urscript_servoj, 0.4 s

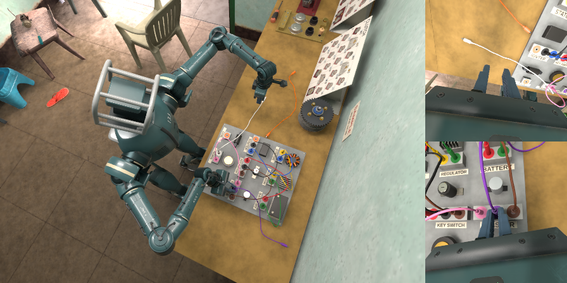R joints 99 33 -107 124 52 -73 91, 460 -72 52, 58 10 -81, 16 -99 -1, 10. L joints 126 65 -112 97 109 -99 34, 432 358 181, -3 -3 -100, 4 -100 3, 27. Torso joints 332. Base. Camera 555 -267 1231, -22 30 -93, 91 39 -9
servoj([1.7229, 0.5808, -1.8648, 2.1624, 0.9044, -1.2736, 1.5906]) # right
rq_move(232) # right
servoj([2.1942, 1.1288, -1.9579, 1.7002, 1.8954, -1.7308, 0.5851]) # left
rq_move(192) # left
set_torso([0.332])
set_base([0.000, 0.000, 0.0000])

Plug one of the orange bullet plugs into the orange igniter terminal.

servoj([1.6848, 0.5657, -1.8840, 2.1274, 0.9025, -1.2538, 1.5794]) # right
rq_move(255) # right
servoj([2.0916, 0.9463, -1.9439, 1.4074, 2.0762, -1.7610, 0.7002]) # left
set_base([0.000, 0.000, 0.0001])
